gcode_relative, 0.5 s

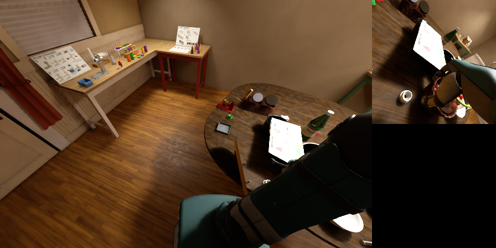R 278 -331 193, -5 -4 -100, 60 -80 0, 35, tips 15 13 124, 15 81 125, 6 43 74. Base. Camera 19 175 845, 68 1 -74, 2 -100 0

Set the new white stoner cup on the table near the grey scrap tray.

G91 G1 X-3.8 Y7.5 Z-92.1 A-0.1 B-0.2 C0.4 S34.9
